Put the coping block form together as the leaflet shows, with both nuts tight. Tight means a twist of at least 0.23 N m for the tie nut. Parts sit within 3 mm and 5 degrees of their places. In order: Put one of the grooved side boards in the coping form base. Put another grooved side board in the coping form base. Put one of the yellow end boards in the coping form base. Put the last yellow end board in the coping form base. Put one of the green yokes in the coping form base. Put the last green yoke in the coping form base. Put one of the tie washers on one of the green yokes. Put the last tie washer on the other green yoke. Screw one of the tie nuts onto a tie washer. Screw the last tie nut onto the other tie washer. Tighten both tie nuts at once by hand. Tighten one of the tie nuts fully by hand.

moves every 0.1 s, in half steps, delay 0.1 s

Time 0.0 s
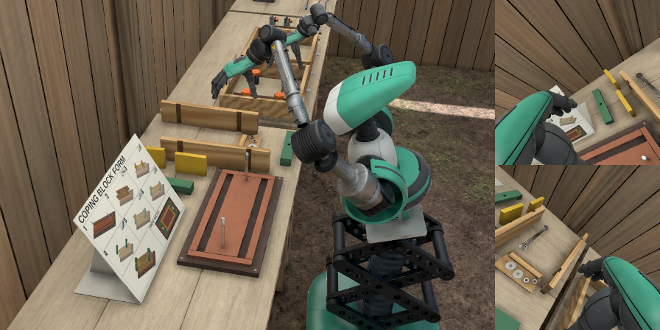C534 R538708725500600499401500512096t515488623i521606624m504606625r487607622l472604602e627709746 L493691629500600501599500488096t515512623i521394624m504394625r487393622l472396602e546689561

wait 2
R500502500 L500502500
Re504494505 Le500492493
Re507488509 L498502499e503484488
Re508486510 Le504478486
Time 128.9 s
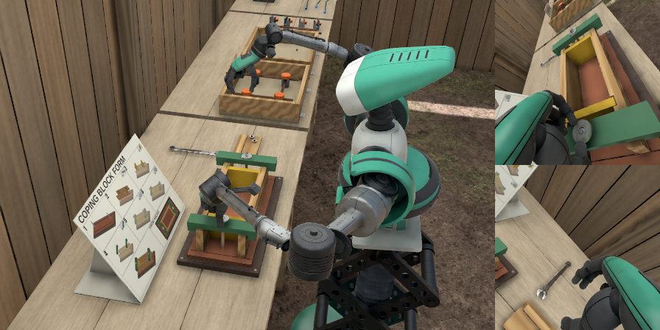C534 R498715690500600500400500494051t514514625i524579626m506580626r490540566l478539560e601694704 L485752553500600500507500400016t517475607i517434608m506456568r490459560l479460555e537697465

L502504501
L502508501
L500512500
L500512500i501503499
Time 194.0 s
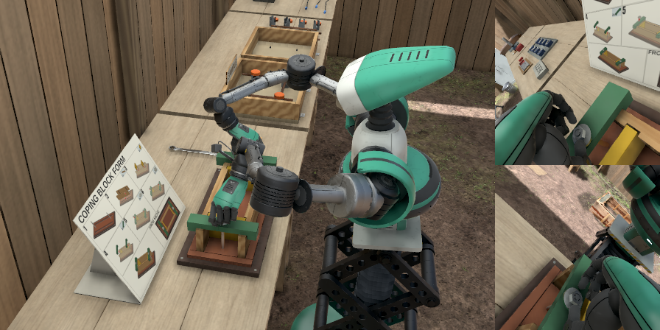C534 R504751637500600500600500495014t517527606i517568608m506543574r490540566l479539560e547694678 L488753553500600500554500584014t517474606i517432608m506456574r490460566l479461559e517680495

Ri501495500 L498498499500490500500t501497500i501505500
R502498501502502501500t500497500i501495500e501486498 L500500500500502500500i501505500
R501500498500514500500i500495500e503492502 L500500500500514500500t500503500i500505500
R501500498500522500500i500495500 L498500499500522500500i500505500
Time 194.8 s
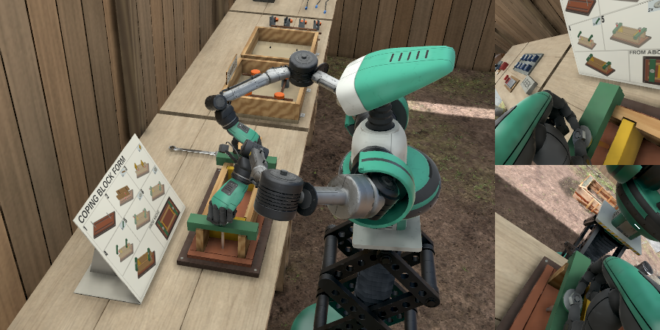C534 R504751636500600501595500468009t517526606i519557609m506543574r490540566l479539560e549691679 L487753552500600500575500566009t517474606i518443608m506456574r490460566l479461559e520680491

R495500501499610502500t500506498i501494496m500500497r500500497l500500497 L496500502501610498500t501494499i501504497m500500497r500500497l500500498
R496500502500612500500t500508497i501493495 L496502502501612498500t501492498i502507497e571534405
R498500503498610499500t500506497i501492495m500500497r500500497 L497502501500608500500m500500497r500500497l501500497
R498500503497606501500m500500497r500500497l501500498 L496502500501604498500i501508496m500500497r500500497l501499497
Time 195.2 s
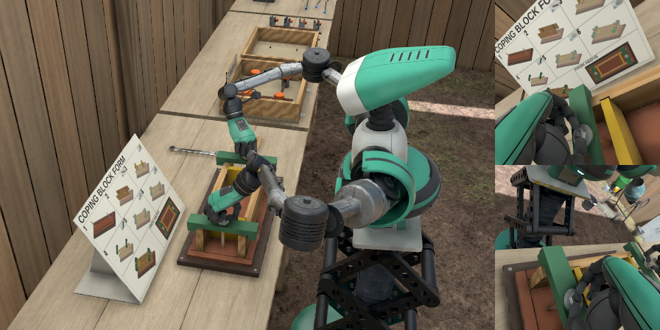C534 R503751637500600501543501410006t518530607i518559609m506543571r490540563l479540557e561692690 L487752553501600500600499491006t519470606i519442608m507456572r490460563l479461558e532684472

R499500502499598502500t500504497m500500497l501501498e582498542 L496504500501598498500t498496497m500500497r500500497
R499500502499588502500m500500497r500500497l501501498 L497504501501590498500m500500497r500500497l500500498
R499498502499584502500m500500497r500500497l500500498 L497504501501584498500m500500497r500500497l500500498
R502498501500584500500 L497504501501584498500
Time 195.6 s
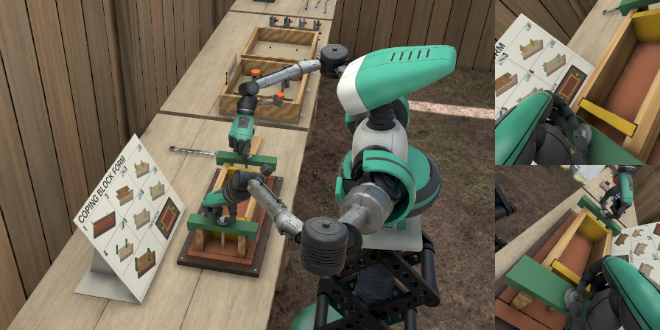C534 R502751638500600501466500406006t518531606i518559609m507544567r490540560l479540555e580693700 L487752554500600499565499424006t520470607i518442608m507456568r490460560l479461554e542691462

R502498501500582500500m500500497r500501497l500500498 L497504501501584498500m500500497r500499498l500499498
R502498501499582502500e540492508 L497502501502584497500
R503498499502582501500 L499502502502584497500t496497497m500500497r500499498l500499498
R503498499502582501500m500501498r499501499l500501498e512482500 L499502502502584497500
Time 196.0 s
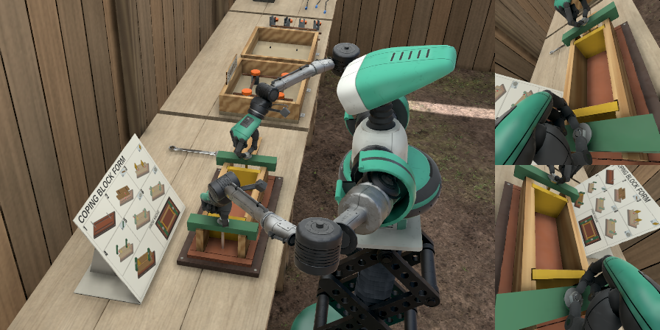C534 R502751638500600500422500437005t518532606i518560609m507544564r490541557l479540553e587692702 L487752554500600499516499401006t520470607i518442608m507456565r490459558l479460552e539692464

R504500500500586500500 L500500500501586498500
R503500499500588500500e476476490 L502500501501588498500m500499499r499498499l500499499
R503500499502592501500t499502498r500502499l500501499 L502500501499592497500e441498563
R504500500503600499500 L502500501499602497500
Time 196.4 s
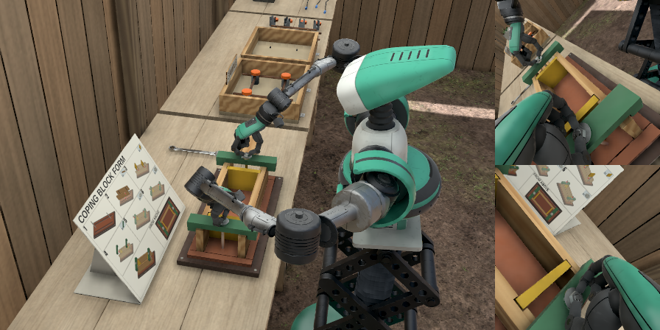C534 R503751639500600500400500505006t518532606i518560609m507545563r490542556l478541551e584687700 L487753554499600500446499416006t518469606i518442608m507455563r490458556l478459551e526693475

R503500499503608499500e408454452 L503500499499610497500e443498583
R503500499503612499500 L503500499499612497500
R503498499503614499500e400466430 L501500498498612496500e457494584
R503498499503614499500 L502500497498612496500
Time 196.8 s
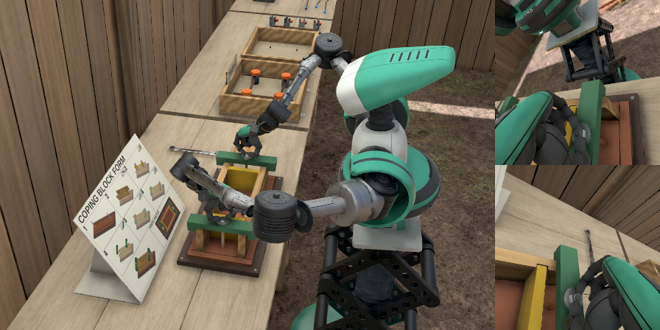C534 R503751639500600499428500569006t518532606i518559609m507545563r490543556l478542551e569680693 L488753554499600501404499471006t518469606i518441608m507455563r490458556l478458551e518693487

R501498498504602500500i502490494e424494436 L501500498498602496500e476492563
R501500498503562499500 L501498498498562496500
L500498500498522499500
hold
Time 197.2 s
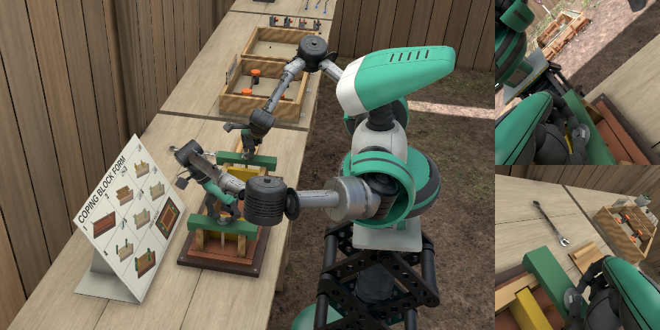C534 R504751638500600500478500598006t518531606i518559609m507545563r490543556l478542550e555678681 L488753554500600500404500529006t517469606i518441608m507455563r490458556l478458551e513691500

Rt499500499i502493496
Rt498498500i501495497l500500501
Rm500500501r500500501 Lt499498499
R499498497500496500500t499500500i500498499 L497500501500496500500t500499499i501504498
R500498496500490500500t501501500i500501500m500500499r500500499l500500499 L497500501500490500500t500501500i500501500
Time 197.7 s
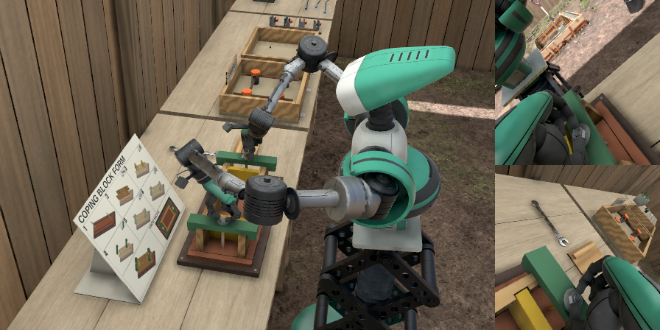C534 R504751639500600500478500598007t517529606i518558608m507545563r490543556l478542551e554678681 L488753554500600500404500530006t517469606i518441609m507455563r490458556l478458551e513691500

R500500496500464500500i500502500m500500499r500500499l500500499 L495500501500464500500i500499500
R498500499500426500500t501499500i500502500e548498541 L495500501500424500500t500503500i500498500e512506465
R499500502500400500500t501497500i500502500 L496500502500400500500t500503500i500498499
R500498500499392502500t500496500i499503500e589518565 L497498501502392501500t500504500i500498499e531502430
